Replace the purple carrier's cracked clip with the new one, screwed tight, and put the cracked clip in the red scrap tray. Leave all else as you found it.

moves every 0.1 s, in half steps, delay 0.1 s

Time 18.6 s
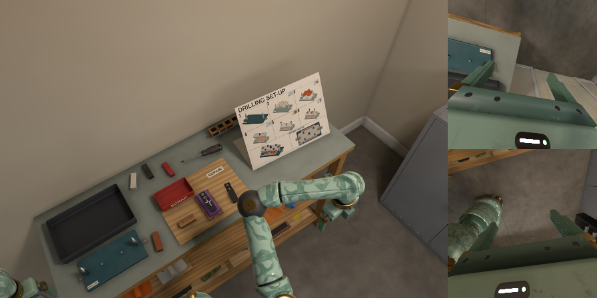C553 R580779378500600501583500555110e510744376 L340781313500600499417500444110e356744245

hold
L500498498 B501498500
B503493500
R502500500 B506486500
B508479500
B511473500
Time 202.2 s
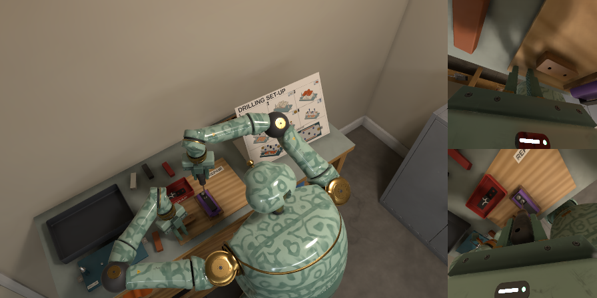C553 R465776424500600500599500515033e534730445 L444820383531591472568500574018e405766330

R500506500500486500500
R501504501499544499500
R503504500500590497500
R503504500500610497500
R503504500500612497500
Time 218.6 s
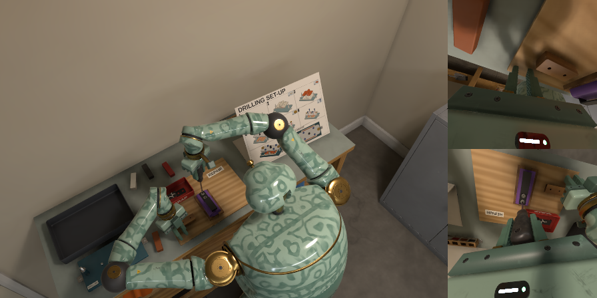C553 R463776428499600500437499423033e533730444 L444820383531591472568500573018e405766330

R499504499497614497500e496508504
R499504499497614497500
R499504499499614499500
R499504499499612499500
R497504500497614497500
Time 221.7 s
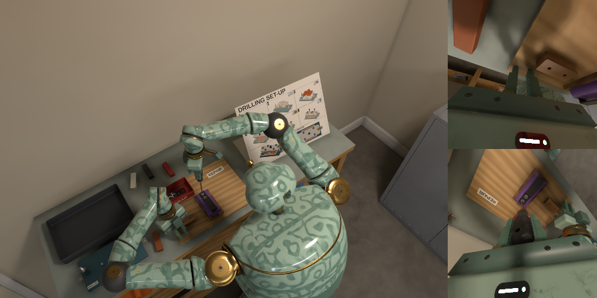C553 R463775428499600500504500400033e533731445 L444820383531591472568500573018e405766330

R499500501501384501500
R499498501501384501500
R499498501503382503500
R500500500503384503500
R500500500501384501500
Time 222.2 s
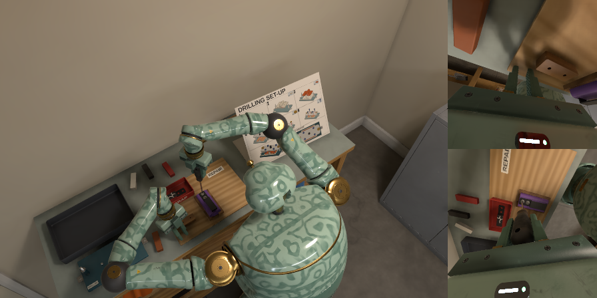C553 R463775429499600500592501461033e533731445 L444820383531591472568500573018e405766330

R497500500501390501500
R499504499500432500500
R500508500500484500500
R501506501500544500500
R501504501499590499500
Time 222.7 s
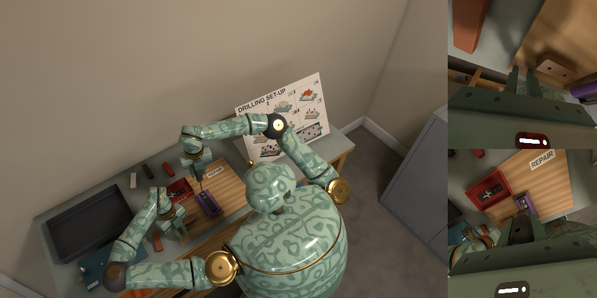C553 R462776428499600500595501532033e532731445 L444820383531591472568500573018e405766330

R500504500500610497500
R501504499500614497500
R501504499499616499500
R500504500497614497500
R500504500497614497500
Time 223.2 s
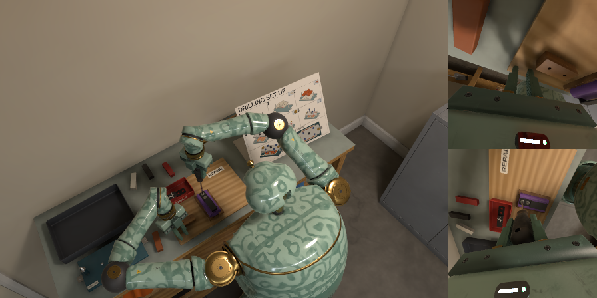C553 R463776428499600500580501439033e533731445 L444820383531591472568500573018e405766330

R501504499500616497500
R500504497500614497500
R500504497499614499500
R500504497499614499500
R499504499497614497500
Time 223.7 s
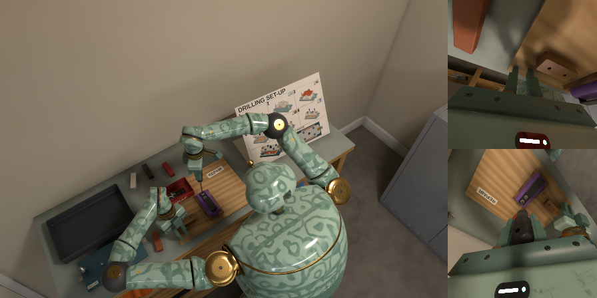C553 R463776428499600500485500401033e533731445 L444820383531591472568500573018e405766330

R499504499497616497500
R499504499499616499500
R499504499499614499500
R497504500497612497500
R497504500497612497500e494508503
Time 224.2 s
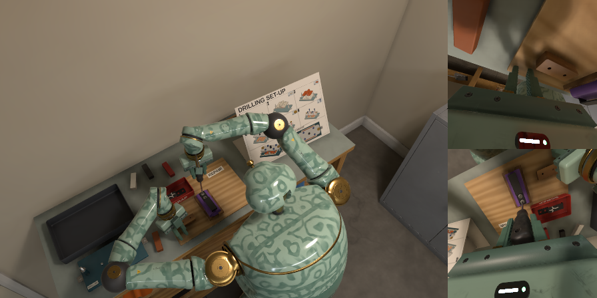C553 R463776428499600500406499467033e533730444 L444820383531591472568500573018e405766330

R499504499500614497500
R499504499499614499500
R499504501499616499500
R499504501497614497500
R499504501497606497500
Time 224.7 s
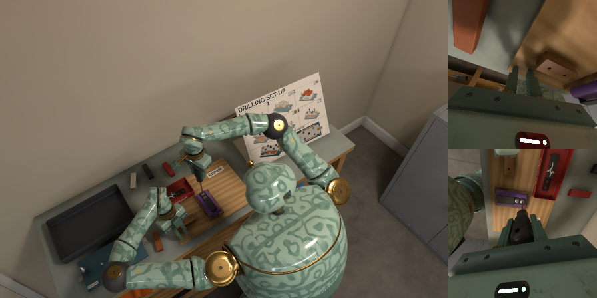C553 R462776428499600500426499567033e533731444 L444820383531591472568500573018e405767330

R500504500499568499500
hold
hold
hold
R499498499
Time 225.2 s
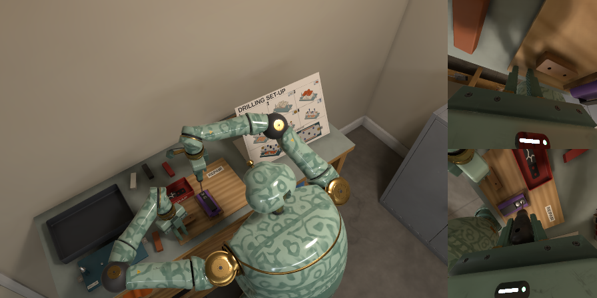C553 R462776428499600500467500594033e533731444 L444820383531591472568500573018e405767330

R499494499501498499500
R500494500500476500500
R500498500501448501500
R500500500501416501500
R501498499501394501500
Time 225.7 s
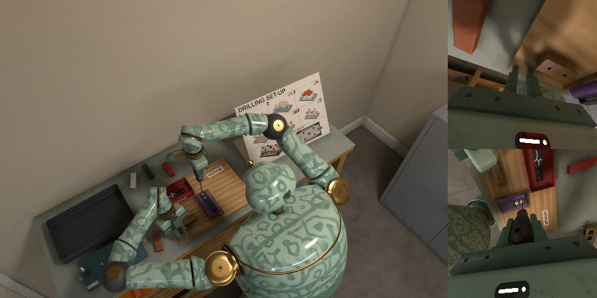C553 R462776428499600500442499581033e532731444 L444820383531591472568500573017e405767330

R501498499501386501500
R501500499503384503500
R501500499501382504500
R503498500500384503500
R503498500501384501500
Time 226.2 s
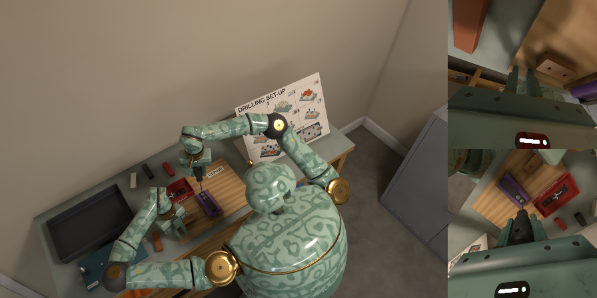C553 R463776428499600500401499485033e533731444 L444820383531591472568500573017e405767330

R500498500503382503500
R500500500503384503500
R501500501501382501500
R501498501501384501500
R500498500501384501500
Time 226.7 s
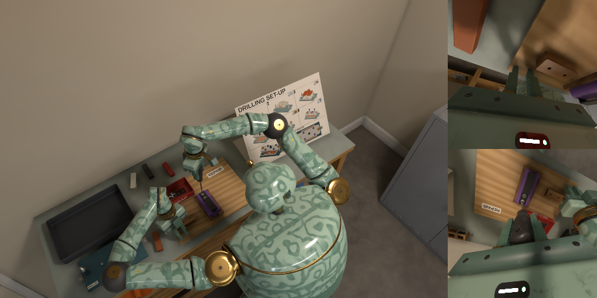C553 R463776428499600500471500404033e533731445 L444820383531591472568500573017e405767330

R500500500501382501500
R500500503501382501500
R500500503500384503500
R499498501500382503500
R499498499503382503500
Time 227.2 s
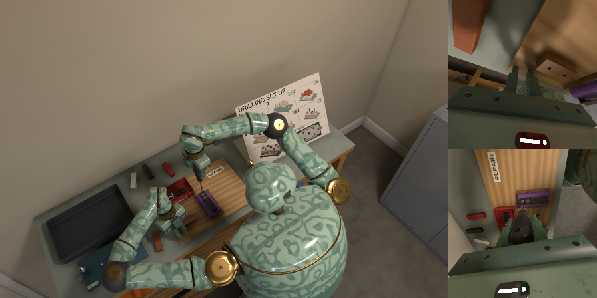C553 R463776428499600500573500432033e533731445 L444820383531591472568500573017e405767330

R499500499503384503500
R500500500501384501500
R499500501501390501500
R499504501501432501500
R500508500500484500500
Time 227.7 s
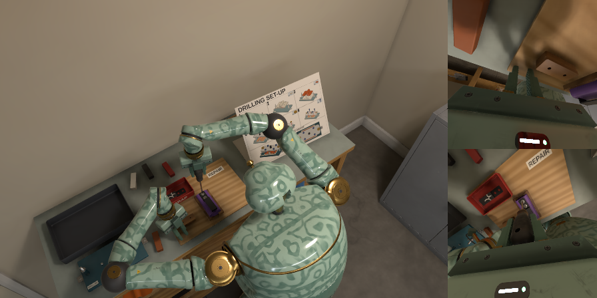C553 R462776429499600500595501530033e533731445 L444820383531591472568500573017e405767330

R500506500499544499500
R501504499499590499500
R501504499500610497500
R501504499497616497500
R501504499497616497500
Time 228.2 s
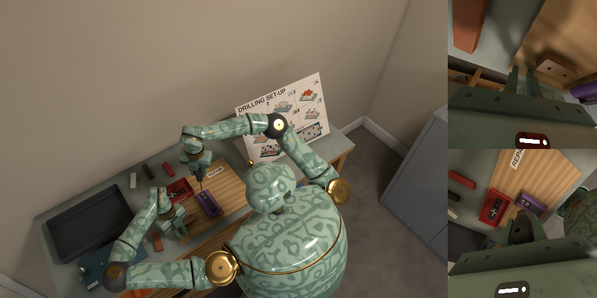C553 R463776428499600500595501468033e533731445 L444820383531591472568500573017e405767330

R501504499497614497500
R501504499499614496500
R500504497499614496500
R500504497500614497500
R500504497499614499500
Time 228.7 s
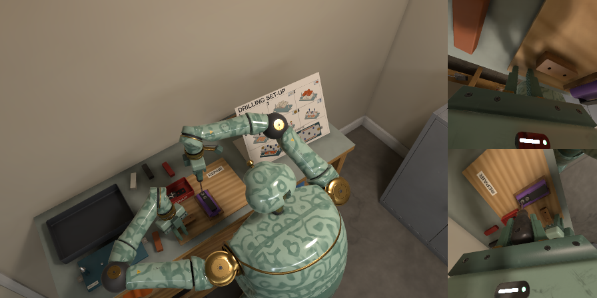C553 R463776428499600500516500401033e533731445 L444820383531591472568500573017e405767330

R500504497499614499500
R499504499497614497500
R499504499497614497500
R499504499499614499500
R499504499500612497500
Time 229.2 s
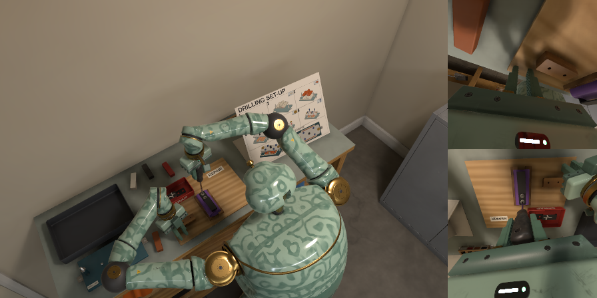C553 R463776428499600500421499439033e533731445 L444820383531591472568500573017e405767330

R499504499499614499500e496506504
R499504499499614499500
R497504500497614497500
R497504500497614497500
R497504500499614499500
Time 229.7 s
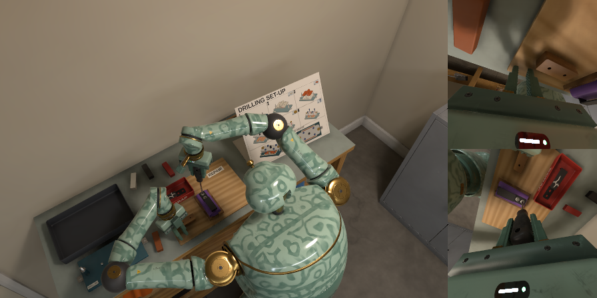C553 R462776428499600500408499540033e532731445 L444820383531591472568500573017e405767330

R499504501499614499500
R499504501499606499500
R499504501499566499500
R500504500500524500500
hold
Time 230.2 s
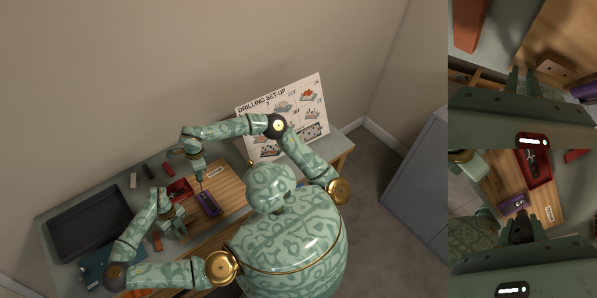C553 R462776428499600500467500594033e532731444 L444820383531591472568500573017e405767330

hold
R499498499
R499494499500498500500
R500494500500476500500
R500496500501446501500
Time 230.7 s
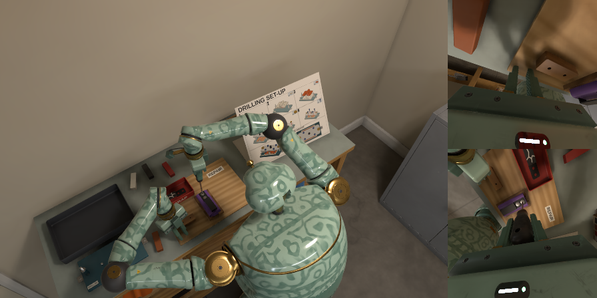C553 R462776428499600500464500593033e532731444 L444820383531591472568500573017e405767330

R501498499501416501500
R501500499501394501500
R501500499501384501500
R501498499503384503500
R501498499503384503500
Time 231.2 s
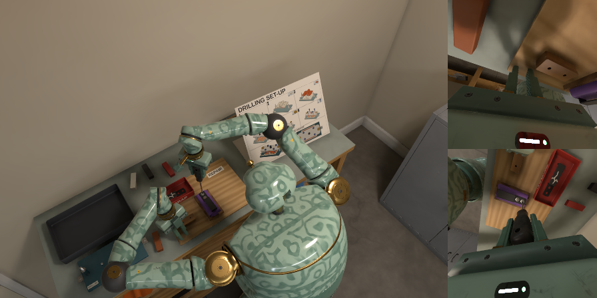C553 R462776428499600500404499529033e532731444 L444820383531591472568500573017e405767330

R501500499501384501500
R503500500501382501500
R501498501500384503500
R501498501500382503500
R501500501503382503500
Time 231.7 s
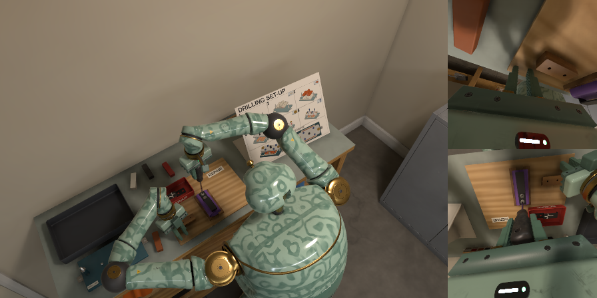C553 R463776428499600500432499427033e533731445 L444820383531591472568500573017e405767330

R501500501503382503500
R500498500501384501500
R499498501501384501500
R499500501501384501500
R499500501500382503500
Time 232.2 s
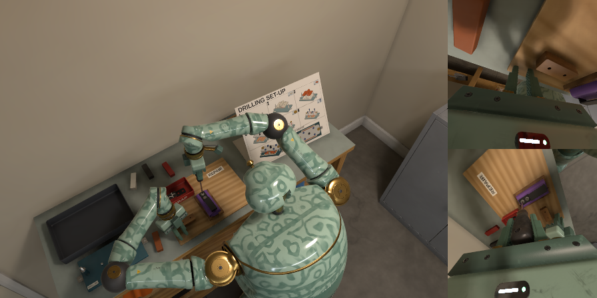C553 R463776428499600500536500407033e533731445 L444820383531591472568500573017e405766330

R500500500500382503500
R500498500503382503500
R499498501503384503500
R499500501501382501500
R500500500501392501500
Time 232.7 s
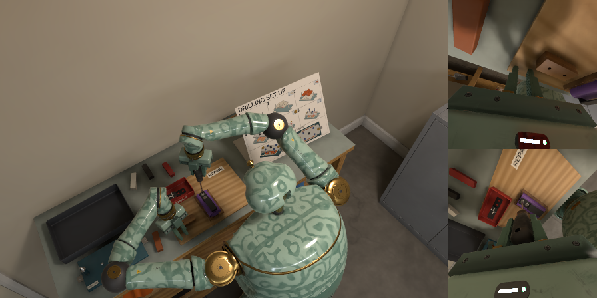C553 R463776429499600500600501493033e533731445 L444820383531591472568500573017e405766330

R499504499501432501500
R500508500500484500500
R500506500499544499500
R501504499499592499500
R501504499500610497500
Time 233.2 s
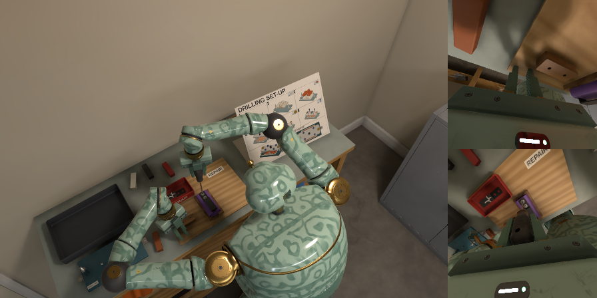C553 R462776428499600500600501509033e532732445 L444820383531591472568500573017e405766330

R501504499497612497500
R503504500497614497500
R501504499497614497500
R501504499499614496500
R500504497499614496500
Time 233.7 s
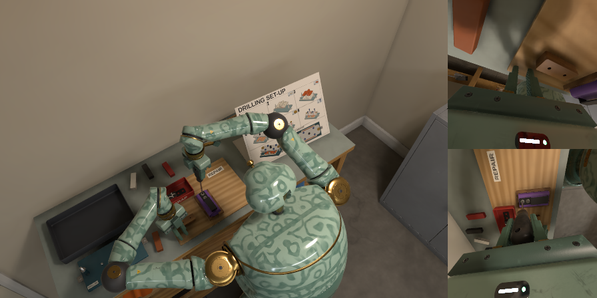C553 R463776428499600500556501417033e533731445 L444820383531591472568500573017e405766330

R500504497499614499500
R500504497499616499500
R500504497497614497500
R499504499497612497500
R499504499497614497500
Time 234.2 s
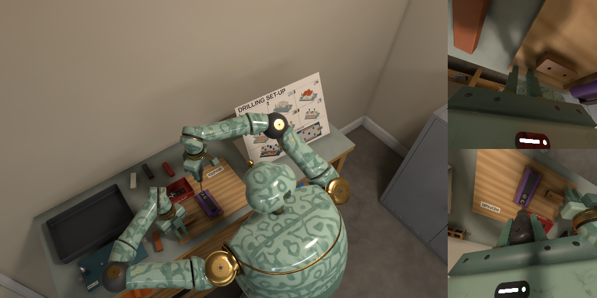C553 R463777428499600500454499411033e533731445 L444820383531591472568500573017e405767330

R499504499499614499500e496506504
R499504499500614497500
R499504499499616499500
R499504499499614499500
R497504500497614497500
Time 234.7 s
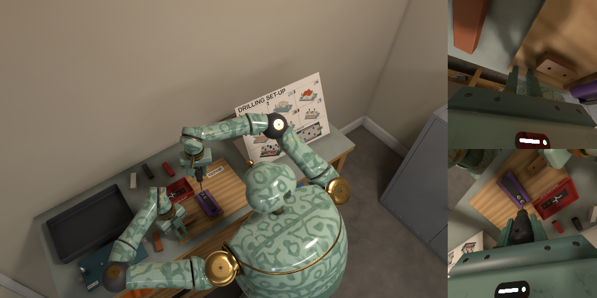C553 R463777428499600500400499498033e533731445 L444820383531591472568500573017e405766330

R497504500497614497500
R499504501499616499500
R499504501499614499500
R499504501497606497500
R499504501499566499500
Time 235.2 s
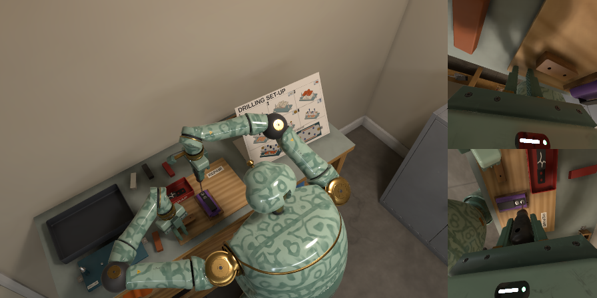C553 R462777428499600500450500587033e532731445 L444820383531591472568500573017e405766330

R500504500500524500500
hold
hold
R499498499
R499494499501498499500
R500494500500476500500
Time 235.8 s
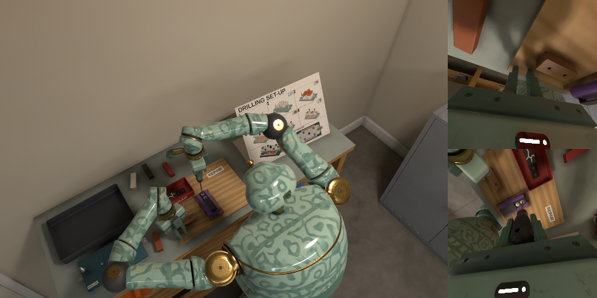C553 R462777428499600500467500594033e532731445 L444820383531591472568500573017e405766330

R501496499501446501500
R501498499501416501500
R501500499501396501500
R501500499501386501500
R501498499501382501500
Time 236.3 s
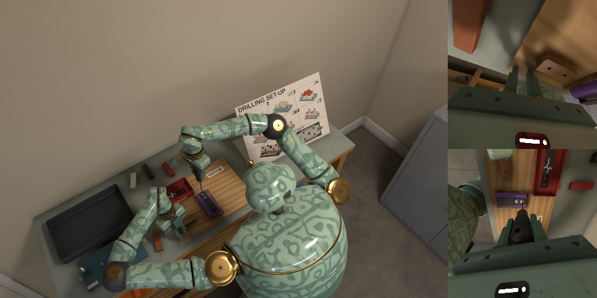C553 R462776428499600500420499559033e532731444 L444820383531591472568500573017e405766330

R501498499501382504500
R503500500501384504500
R501500501501384501500
R501500501501382501500
R501498501503382503500
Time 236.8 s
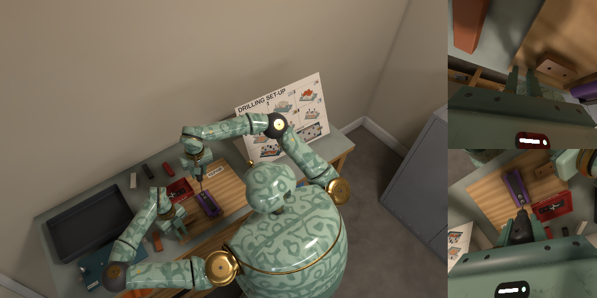C553 R463776428499600500411499454033e533731445 L444820383531591472568500573017e405766330

R501498501503384503500
R500500500501382501500
R500500500501382501500
R500500500501384501500
R500498503500384503500
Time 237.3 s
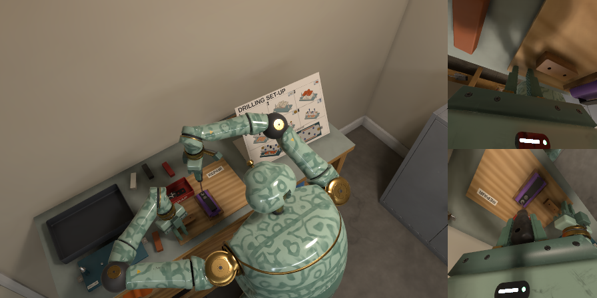C553 R463776428499600500505500400033e533731445 L444820383531591472568500573017e405766330

R499498501500382503500
R499498501503384503500
R500500500503384503500
R500500500501382501500
R497500500501382501500
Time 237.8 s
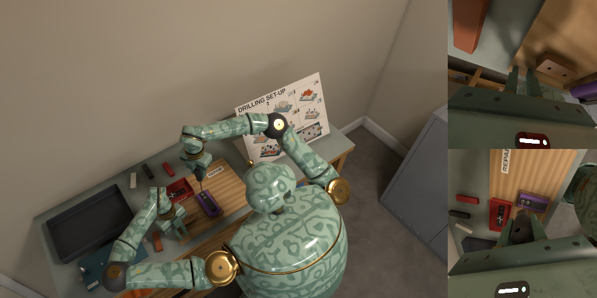C553 R463776428499600500592501460033e533731445 L444820383531591472568500573017e405766330

R497500500501392501500
R500504500501432501500
R501508499500476500500
R500506500
hold
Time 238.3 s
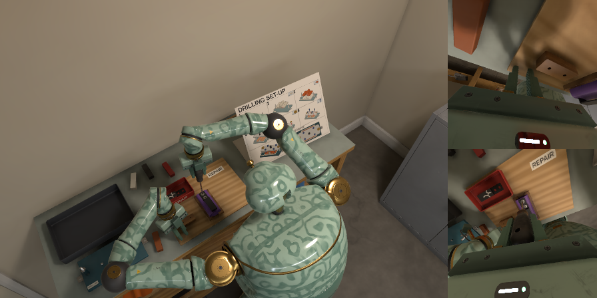C553 R462777428499600500594501534033e533732445 L444820383531591472568500573017e405766330

hold
R500504500500538500500
R501504499499576499500
R500504500499588499500
R500504500499590499500
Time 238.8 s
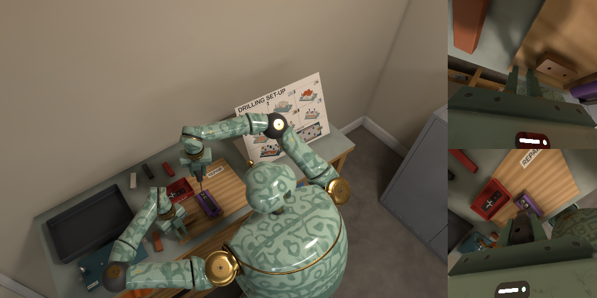C553 R463777428499600500600501499033e533732445 L444820383531591472568500573017e405766330

R501504499499590499500
R501504499499590499500
R501504499499590499500
R500504500497590497500
R500504500497590497500
